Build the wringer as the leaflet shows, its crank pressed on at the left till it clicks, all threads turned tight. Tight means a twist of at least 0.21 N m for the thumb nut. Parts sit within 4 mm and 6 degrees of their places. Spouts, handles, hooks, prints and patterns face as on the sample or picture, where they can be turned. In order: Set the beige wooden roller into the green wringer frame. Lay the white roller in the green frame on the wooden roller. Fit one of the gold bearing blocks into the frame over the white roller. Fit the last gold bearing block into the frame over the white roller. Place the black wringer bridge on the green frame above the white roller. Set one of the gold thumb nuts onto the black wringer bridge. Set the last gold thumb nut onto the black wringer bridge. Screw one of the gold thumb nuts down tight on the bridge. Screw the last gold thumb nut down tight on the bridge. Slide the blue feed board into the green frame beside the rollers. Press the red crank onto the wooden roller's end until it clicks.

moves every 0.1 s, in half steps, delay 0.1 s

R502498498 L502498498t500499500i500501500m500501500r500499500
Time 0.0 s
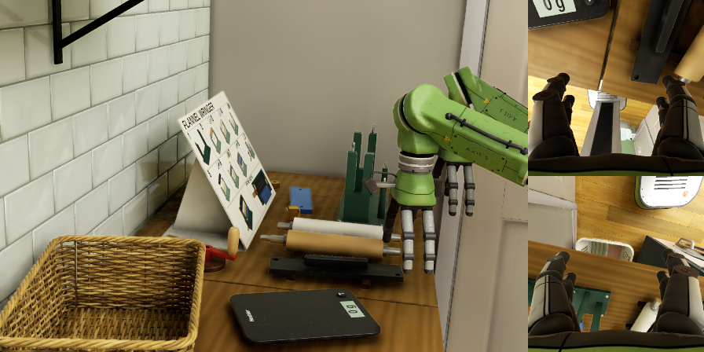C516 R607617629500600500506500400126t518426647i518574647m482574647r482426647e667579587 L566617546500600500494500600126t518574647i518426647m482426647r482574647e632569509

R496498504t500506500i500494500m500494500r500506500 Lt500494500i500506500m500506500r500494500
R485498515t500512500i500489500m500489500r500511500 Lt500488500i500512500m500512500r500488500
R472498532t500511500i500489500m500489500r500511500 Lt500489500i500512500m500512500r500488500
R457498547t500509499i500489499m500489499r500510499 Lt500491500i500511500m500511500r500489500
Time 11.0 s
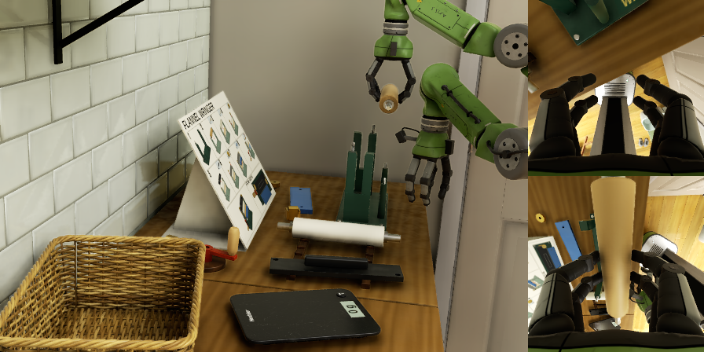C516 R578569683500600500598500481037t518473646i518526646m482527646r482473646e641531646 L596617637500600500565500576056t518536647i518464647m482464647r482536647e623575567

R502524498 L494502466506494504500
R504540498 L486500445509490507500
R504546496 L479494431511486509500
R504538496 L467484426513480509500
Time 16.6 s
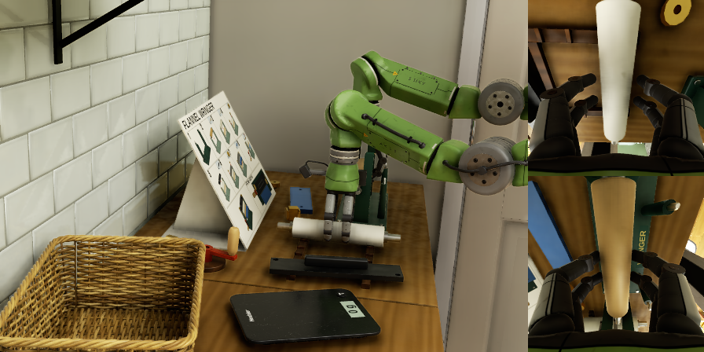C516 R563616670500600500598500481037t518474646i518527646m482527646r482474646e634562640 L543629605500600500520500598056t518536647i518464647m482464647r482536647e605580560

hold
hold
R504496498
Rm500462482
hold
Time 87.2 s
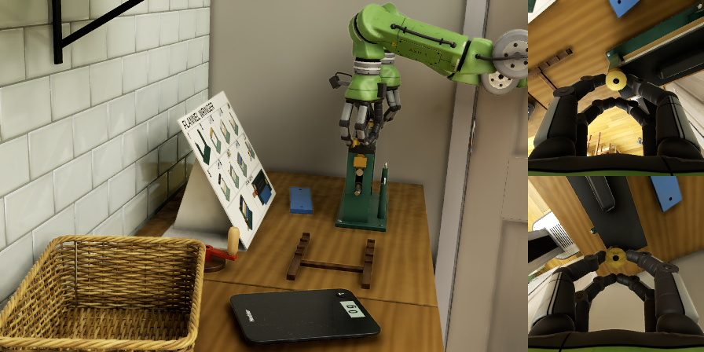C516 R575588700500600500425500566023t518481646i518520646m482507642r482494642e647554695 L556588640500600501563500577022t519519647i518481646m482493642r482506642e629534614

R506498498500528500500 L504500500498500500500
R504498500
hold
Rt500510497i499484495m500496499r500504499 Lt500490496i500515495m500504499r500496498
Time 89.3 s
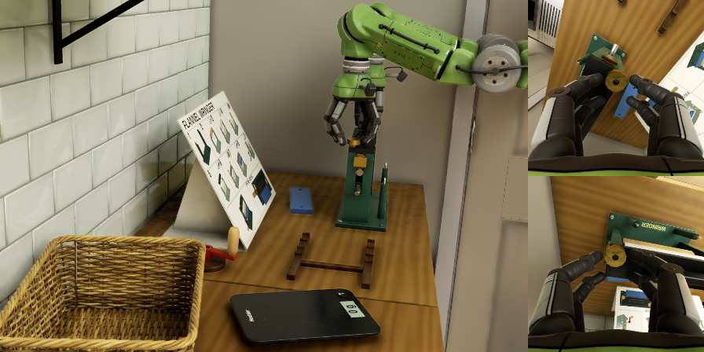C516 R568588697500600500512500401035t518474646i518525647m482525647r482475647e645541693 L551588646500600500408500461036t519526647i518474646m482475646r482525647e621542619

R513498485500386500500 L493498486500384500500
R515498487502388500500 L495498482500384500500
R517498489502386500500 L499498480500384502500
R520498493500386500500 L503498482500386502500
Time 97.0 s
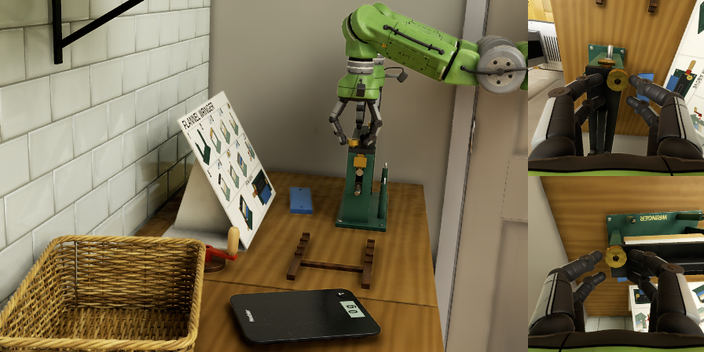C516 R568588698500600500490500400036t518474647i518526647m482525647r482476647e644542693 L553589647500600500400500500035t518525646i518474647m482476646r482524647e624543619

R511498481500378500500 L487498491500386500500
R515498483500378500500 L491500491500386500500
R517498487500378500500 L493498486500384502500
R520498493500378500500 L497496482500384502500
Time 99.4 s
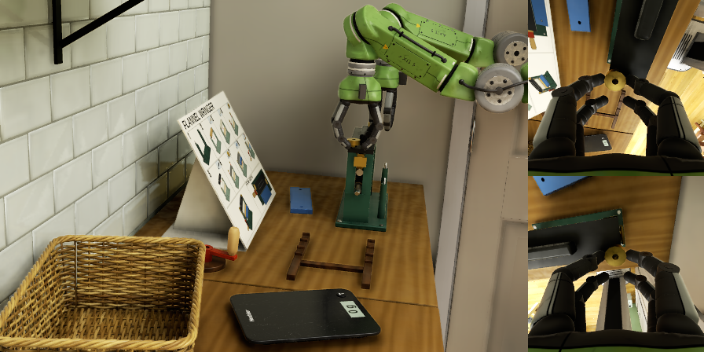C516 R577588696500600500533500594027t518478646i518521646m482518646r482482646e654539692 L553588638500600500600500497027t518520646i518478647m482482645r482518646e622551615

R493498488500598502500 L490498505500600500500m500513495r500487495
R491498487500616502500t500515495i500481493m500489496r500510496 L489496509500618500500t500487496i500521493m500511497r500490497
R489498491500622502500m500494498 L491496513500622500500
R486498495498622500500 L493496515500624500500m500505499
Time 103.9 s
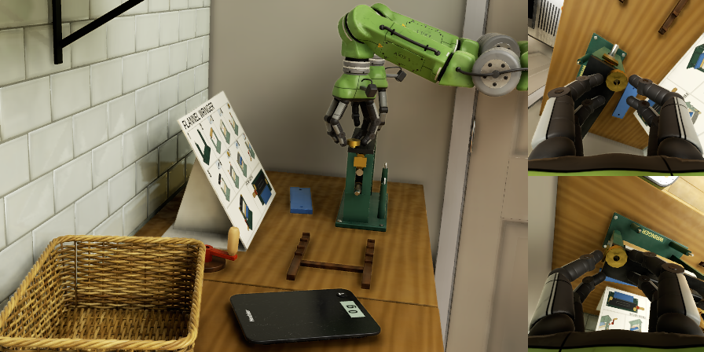C516 R569588696500600500533500406035t519475647i518526646m482524646r482475646e645540693 L551589646500600500408500460035t518525646i518474646m482476646r482525646e622544619

R517500489500378502500e512494493 L491500487500384500500e492498501
R520500493500376502500e512506495 L495498484500384500500e493502492
R520498495502376500500e512504497 L499496482500384502500e494500494
R522498499502378500500 L505498480500384500500
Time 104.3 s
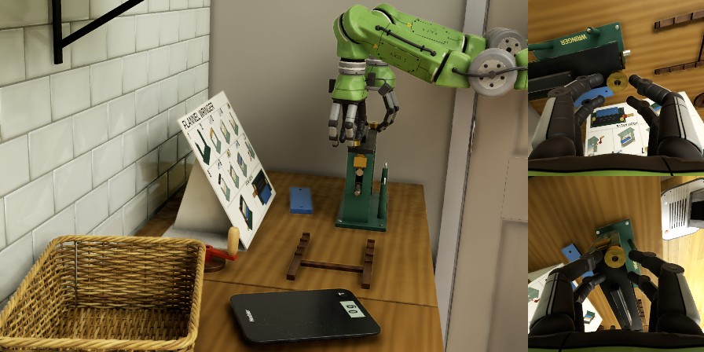C516 R571589693500600499594500467035t519475647i518526646m482525646r482475646e649537691 L548589644500600500468500405035t518525646i518475646m482475646r482525646e619544618

R522496503500378500500e512500501 L507498482500386500500e496502494
R522500506500376500500 L511498483500386500500
R519500509500376500500 L513496485500386502500
R515500513502378500500 L515498485500384500500
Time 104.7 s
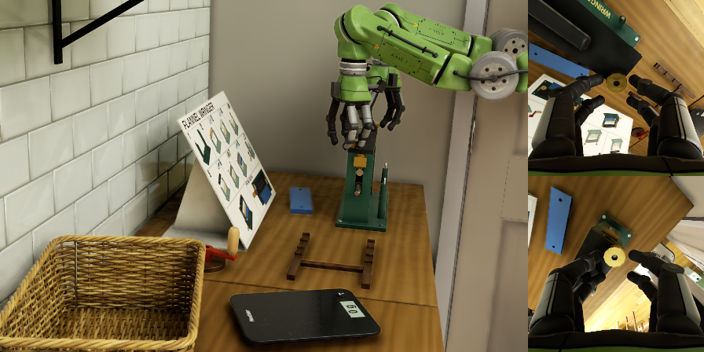C516 R575589693500600500585500552035t519475647i518526646m482525646r482475646e652537692 L549589641500600500549500413035t518525646i518475646m482475646r482525646e620546617

R511498515502386500500 L517500489500386500500
R507498510500426500500e494526504 L520498493500386500500e502508498
R504498504 L520498497500394500500
R504500500500496500500 L514498497500432500500
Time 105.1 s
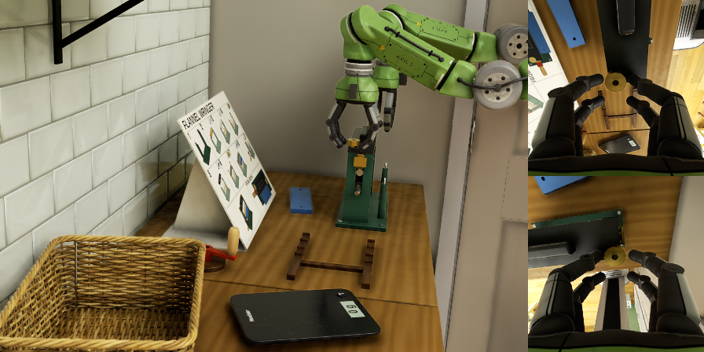C516 R577589696500600500526500596035t519475647i518526646m482525646r482475646e654536693 L552589638500600500597500477035t518525646i518475646m482475646r482525646e622550615

L508498497500472500500
hold
hold
hold
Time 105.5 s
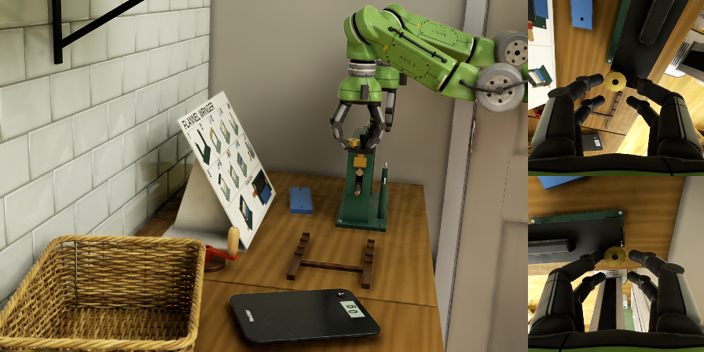C516 R577589696500600500524500597035t519475647i518526646m482525646r482475646e654539693 L553589638500600500600500509035t518525646i518475646m482475646r482525646e623551615

hold
R502498500500504500500t500506499i500495500m500495500r500505500 L504496500500506500500t500495500i500505500m500505500r500495500
R502498500500508500500t500511499i500490500m500489500r500510500 L504496500500510500500t500489500i500510500m500511500r500489500
R502498498500516500500t500505500i500492500m500492500r500507500 L502498500500518500500t500499500i500501500m500502500r500498500
R502498496500530500500t500503499i500496499m500496499r500503499 L500498500500530500500t500497499i500507498m500506498r500494498
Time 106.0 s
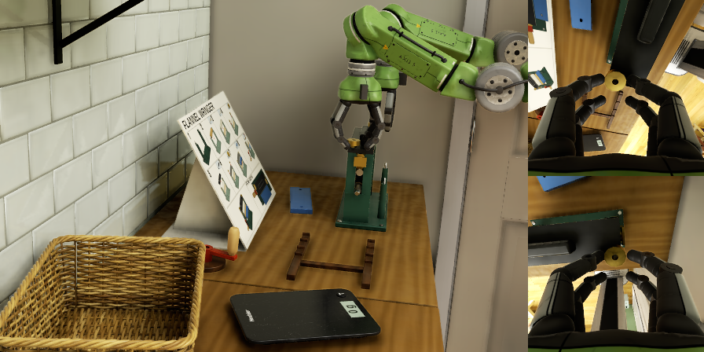C516 R577589696500600500527500596027t519479647i518522646m482521647r482479646e654539693 L553589638500600500600500505027t518521647i518477647m482479647r482521646e623551615

R499498492500566500500t500508496i500491496m500492496r500508496 L494500500500566500500t500493496i500515494m500511495r500490495
R495500488500600500500t500513494i500483493m500486493r500514493 L488498505500600500500t500488495i500520492m500516493r500484493
R489498487500616500500 L489498509500618500500i500518494m500512495r500488495
R487498491500620500500t500515495i500482493m500490496r500510496 L491496511500622500500t500487496i500519494m500509497r500491497
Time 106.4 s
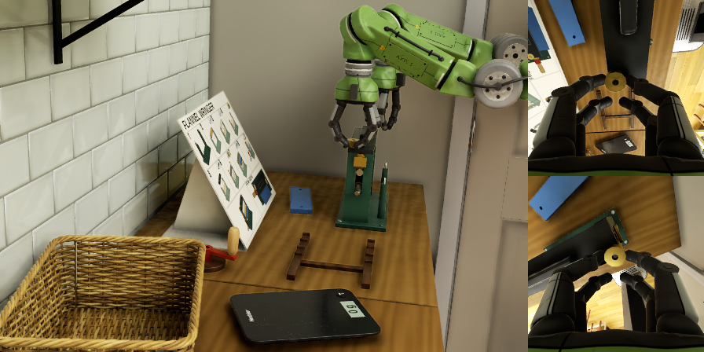C516 R576589694500600500566500575023t519480646i518519646m482510643r482489643e652541692 L551589638500600500592500461023t518519645i518480645m482490642r482510642e621549615

R488496495500620502500m500495499r500505499 L493496515500624500500m500505499
R486496499500620502500 L497496516500624500500
R486498503500620500500 L501496518500622502500m500505498
R486498507500622500500 L505498520500622500500
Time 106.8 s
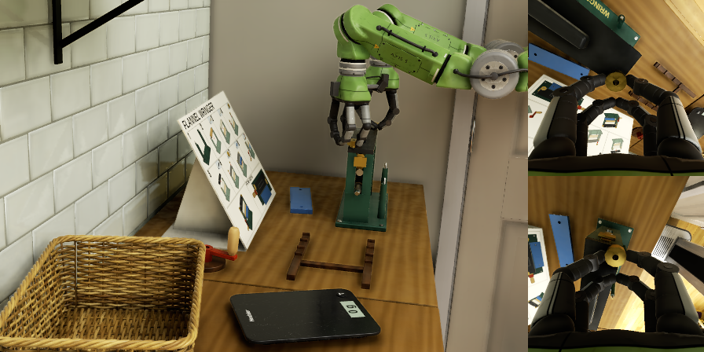C516 R573589693500600500600500509022t519481646i518519646m482506642r482493641e648545691 L548589641501600500538499408023t518519646i518480646m482494642r482506641e620544617

R489496511500622500500 L509496519500622500500
R491496513500620500500 L513496519500622500500
R495498516500620502500 L517498515500622500500
R499496518500620502500 L521496513500624500500
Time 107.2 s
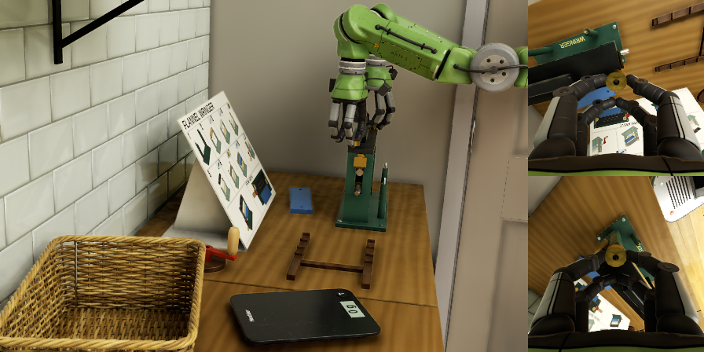C516 R569589694501600500563500422022t519481646i518519646m482506642r482493642e644547692 L549589645500600500443500418022t519519646i518481646m482494642r482506641e621541619

R503496518500620500500 L523496508500624500500
R505498520500620500500 L524498506500622500500
R511496517500620500500 L524498500500622500500
R515496517500620500500 L524496496500622498500e514480495
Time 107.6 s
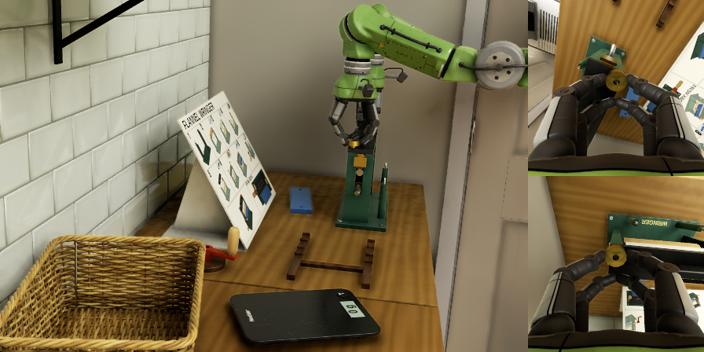C516 R568589698500600500481500402022t518481646i518519646m482506642r482493642e642551694 L552589647500600500400500493023t519520646i518481646m482494642r482506641e624540619

R517498515498620500500 L524496492500622498500e512476493
R519496511498620500500 L521498489500624500500e512480493
R522496506500620500500 L519498487500624500500
R524496504500620500500 L515498485500622500500
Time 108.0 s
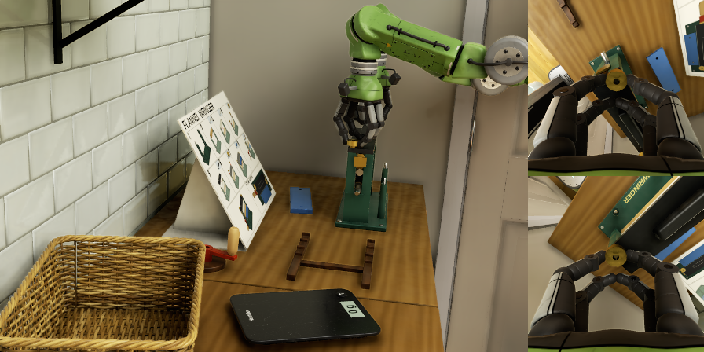C516 R570589701500600500418500443022t519481646i518519646m482506642r482493642e643554695 L555589646500600500424500565023t519520646i518481646m482494642r482506641e628537617

R522496501500620500500 L511496481500622500500
R522496497500620500500 L507496482498622500500e495504492
R522496493500620500500 L501498482498622500500
R519496491500612500500 L499498482500614500500
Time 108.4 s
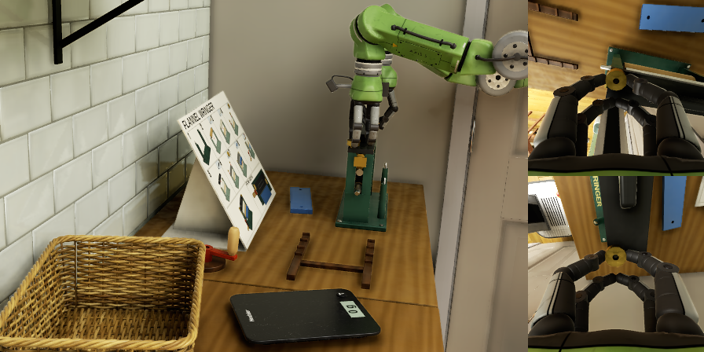C516 R574589701500600500407500536022t519481646i518519646m482506642r482493642e647554695 L557589642500600500513500599022t519519646i518480646m482494642r482506641e630535615

R514496493500572500500 L499496488500574500500e490498497
R508496497500530500500 L502496496500530500500
R504496500
Re502486502 Lt499489496i501517494m500503499r500497499
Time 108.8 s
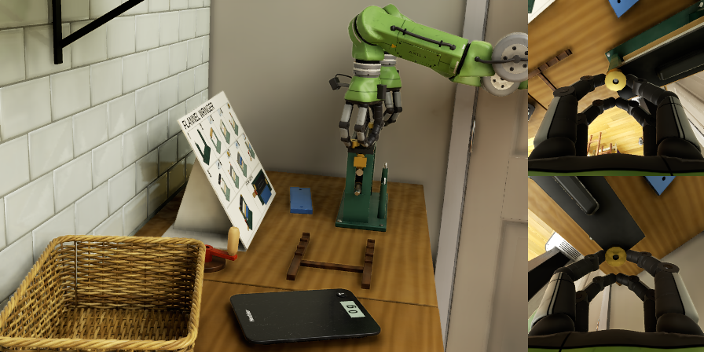C516 R576589700500600500438500579022t519481646i518519646m482506642r482493642e649554694 L556589640500600500563500577022t519519646i518480646m482494642r482506641e629535614

Lt499487495i501519492m500505498r500495498
Re502490500 Li501519492
Lt500487495i501520492
Li501519493
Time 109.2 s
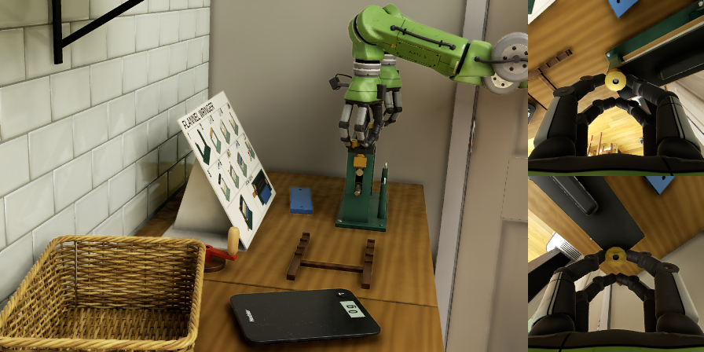C516 R576589700501600500438500579022t519481646i518519646m482506642r482493642e649553694 L556589640500600500563500577022t518518646i518480646m482494642r482506642e629535614

Rt500510496i499486495m500496498r500504498 L506498500500498500500t500490496i501515494m500504498r500496498
R504496502500496502500t500504499i500495499m500499500r500501500 L506498500500496500500t500497499i500505499m500501500r500499500
R502496502500484502500t500499500i500501500m500501500r500499500 L506496502500486500500t500501500i500499500m500499500r500501500
R498496504500448500500t500499500i500501500m500501500r500499500 L508496505500448500500t500502500i500499500m500499500r500501500
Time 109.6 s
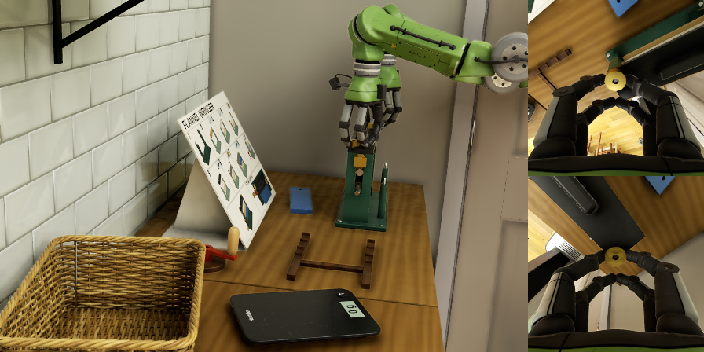C516 R576589700500600500438500578023t519480646i518520646m482506642r482493642e649553694 L556589640500600500563500578023t518519646i518479647m482494642r482506642e629535614

R493498509500410500500t500498500i500502500m500502500r500498500 L511498511500408500500t500502500i500499500m500498500r500502500
R488498507500390500500t500498500i500502500m500503500r500497500 L507500516500388500500t500502500i500499500m500497500r500503500
R486498505500386500500t500495499i500505499m500508501r500492501 L503500518500384500500t500505499i500496499m500491501r500509501
R486500501500386500500t500496500i500505500m500513503r500488503 L499498516500384500500t500504500i500497500m500488503r500512503
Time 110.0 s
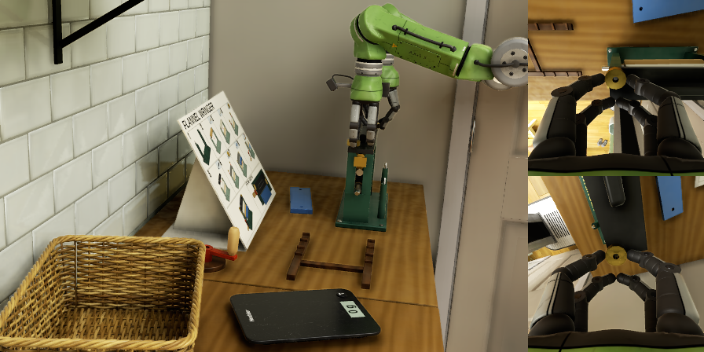C516 R574589701500600500406500534029t519478647i518523647m482508642r482491642e648550695 L557589642500600500512500599029t518522646i518477647m482491642r482509642e629538615

R486498497500386500500t500498500i500503500m500513503r500488503 L495498514500384500500m500488503r500512503
R487498493500386500500i500500501m500510503r500491503 L493498513500386502500m500491503r500509503
R487498491500386500500m500506502r500494502 L493498511500386502500m500494502r500507502
R491498487500386502500i500499500 L491498509500386500500
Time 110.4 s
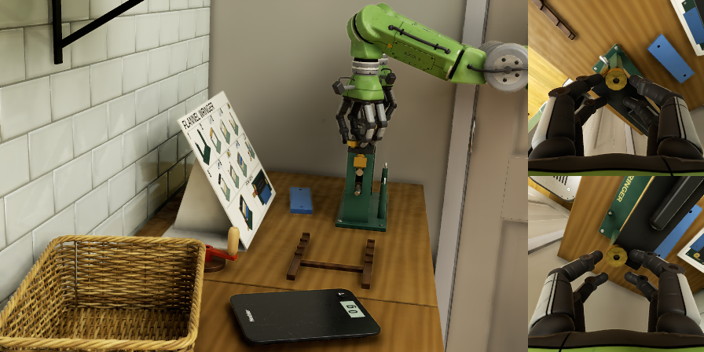C516 R571589701500600500412500453036t519474647i518527646m482522645r482479645e646545695 L556589645500600500434500575036t518526646i518474647m482479645r482521645e627542618

R493496484500386502500r500498501 L488498505500384500500
R497498482500384500500m500501500 L486498501500384500500m500499500
R499496482500386500500m500501500r500499500 L486498499500384500500m500499500
R505498482500386500500 L486498495500384502500
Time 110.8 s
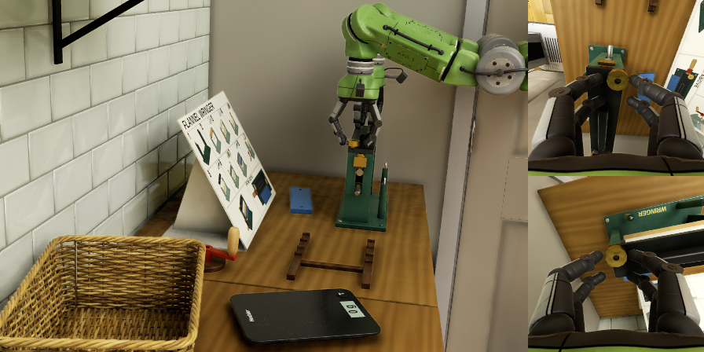C516 R568589698500600500475500403035t519475647i518526647m482525647r482475647e645541694 L553589647500600500400500502036t518526646i518474647m482476646r482525646e623543619

R507498483500386502500e503476492 L487498491500384502500
R511500483500386502500e506484494 L491500491500384500500e490500501
R515500485502386500500e506492494 L493498486500386500500e490500495
R517500489502384500500 L495498482500386500500
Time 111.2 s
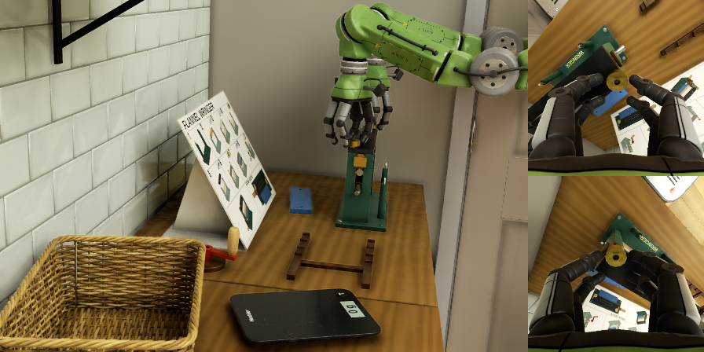C516 R569589695500600499555500416035t519475647i518526646m482524646r482475646e646537692 L549589646500600500432500427036t518526646i518474647m482475646r482525646e620544619

R517496491500384500500e508500497 L499498480500384502500e490500495
R520498495500386500500 L503496482500384502500
R520498497500386500500e510508499 L509498481500384500500e498504496
R522500501500386500500e510510501 L511498483500384500500
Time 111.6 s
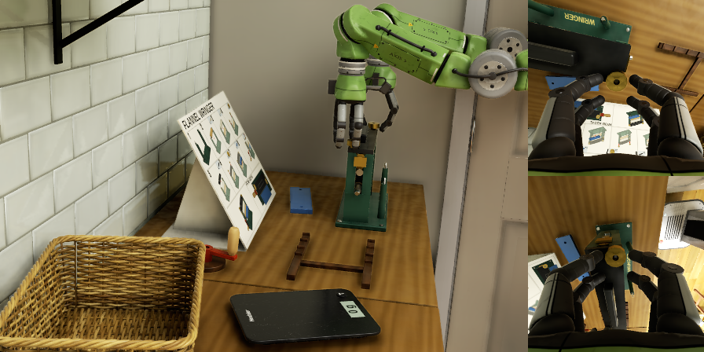C516 R572589693500600500599500484035t519475647i518526646m482525647r482475646e649537691 L548589642500600500508500400036t518526646i518474647m482475646r482525646e620545617

R520498505500386500500e510508503 L513498485500386500500e498508496
R517498511502384500500e508502503 L515498487500386500500
R515498511502384500500 L517496489500386502500
R515500513500386500500e504500506 L521500491500384500500e504514498
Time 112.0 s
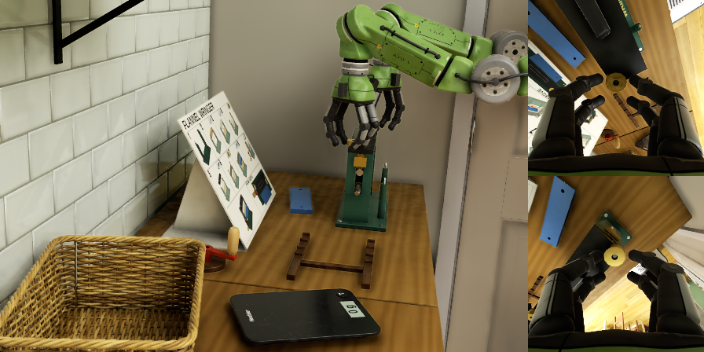C516 R576588694500600500578500562035t519475647i518526646m482525647r482475646e652538692 L550588639500600500579500439036t518526646i518474647m482475646r482525646e621548616

R511498513500394500500 L520498495500392500500
R507500510500430500500 L514498497500432500500
L508500499500474500500
R502498502500496500500
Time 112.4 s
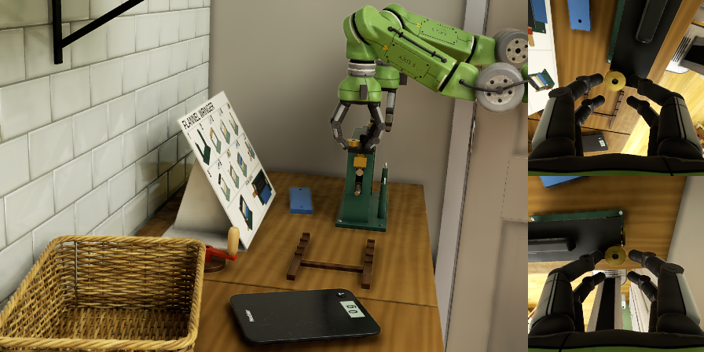C516 R577589696500600500519500598035t519475647i518526646m482525647r482475646e654537693 L553589638500600500600500506036t518526646i518474647m482475646r482525646e623551615

R502498500
Rt500503500i500497500m500497500r500502500 Lt500497500i500504499m500502500r500498500
R504498498500504500500t500508500i500492500m500492500r500508500 L504496498500504500500t500492500i500509499m500508500r500492500
R504498498500510500500t500504500i500497500m500498500r500503500 L504496498500510500500t500496500i500503499m500502500r500497500
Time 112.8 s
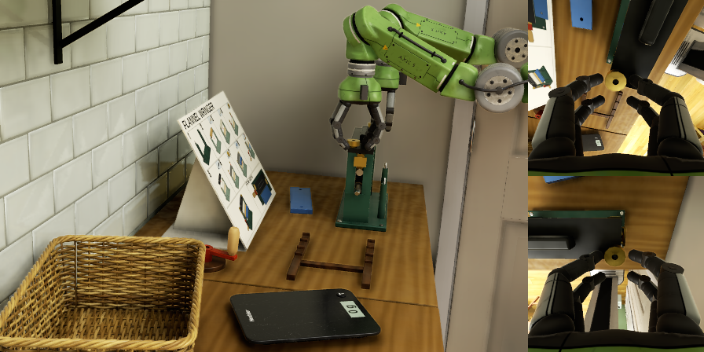C516 R577589697500600500517500599034t519475647i518525646m482525647r482475646e654537693 L553589638500600500600500508034t518525646i518475647m482475646r482525646e623551615

R502498496500518500500t500508498i500489497m500489497r500511497 L502496500500518500500t500493498i500512497m500512497r500489497
R502498496500530500500t500516493i500477490m500477490r500523490 L500498500500530500500t500485493i500525490m500523490r500477490
R499498492500562500500t500525487i500464481m500465481r500534482 L494498502500562500500t500476488i500538481m500535482r500466482
R497498488500588500500t500526487i500464480 L492496503500588500500t500476488i500538479m500528484r500472484
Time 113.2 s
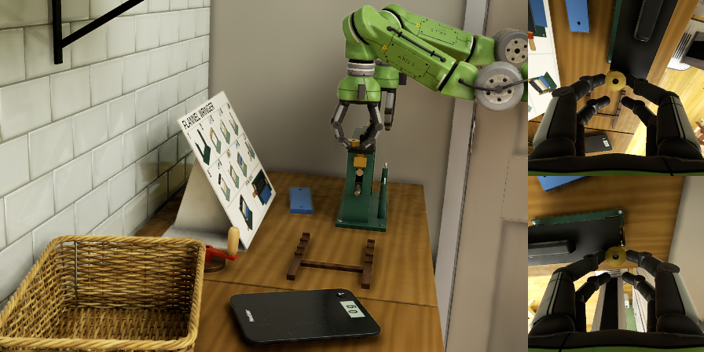C516 R577589696500600500530500595023t519480646i518520646m482512644r482488643e654538692 L552589638500600500600500495023t518519646i518480646m482488643r482512643e622551615

R495496490500578502500t500528486i500462479m500477487r500522487 L494496504500580500500t500473487i500539478m500522487
R498496496500554502500t500527487r500522488 L498496504500556502500i500539479r500478488
R500496498500540500500 L500496504500542502500
R498496498500538500500 L500496504502538500500
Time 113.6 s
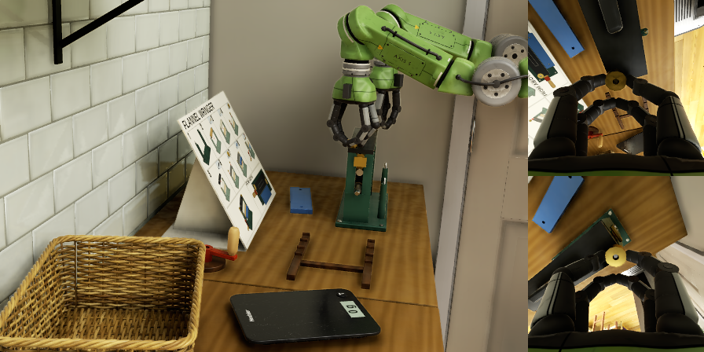C516 R576589694500600500573500568021t519481646i518519645m482505641r482495641e652541692 L550589639500600500584500445021t519518645i518481646m482495640r482505640e621548616

R498496498500538500500 L500496504500536500500
R498496498500542502500 L500496506500540500500
R494496498500566502500 L499496510500568500500
R490496499500594500500 L499496514500596500500
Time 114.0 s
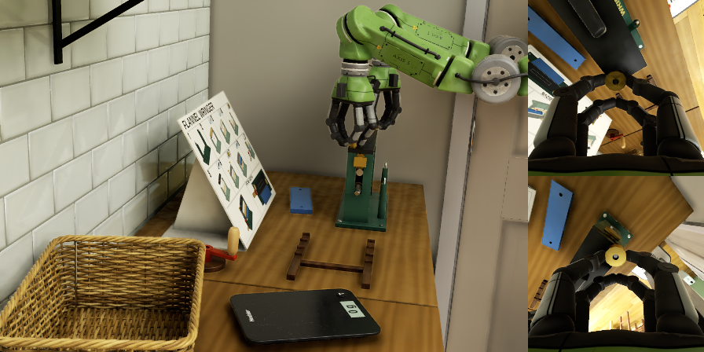C516 R575589693500600500590500544021t519481646i518519645m482505641r482495641e651542691 L549589639500600500565500424021t519518645i518481646m482495641r482505641e621547616

R488496501500608500500 L501496518500610500500
R488496505500612500500 L503496518500612500500
R488496507500614500500 L507496520500614500500
R491496511500614500500 L511496519500614500500
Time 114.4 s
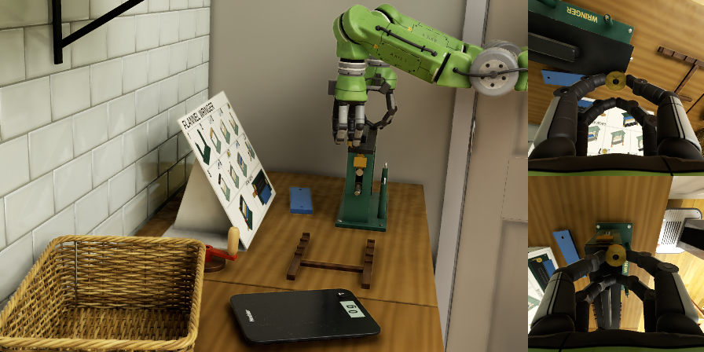C516 R571589693500600500596500473021t519481646i518519645m482505641r482495641e647545691 L548589642500600500497500400021t519518645i518481646m482495641r482505641e620543617

R493496513500612502500 L515496517500614500500
R495496514500612500500 L519496515500612500500
R499496518500612500500 L521496511498612500500
R503496518500612500500 L523496508498612500500
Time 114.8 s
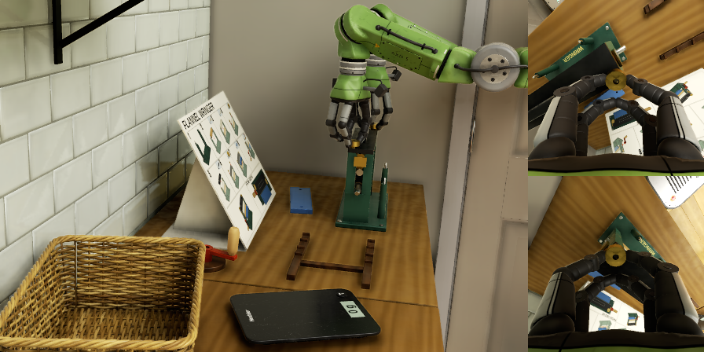C516 R569589695500600500546500411021t519481646i518519646m482505641r482495641e644548692 L549589646500600500424500435021t519518646i518481646m482495641r482505641e621541619

R507496518500612500500 L524496504500612500500e510484499
R509496517500612500500 L524496500500614500500e512480497
R513496515500612500500 L524496496500614500500
R515496515500612500500 L524496494500612500500
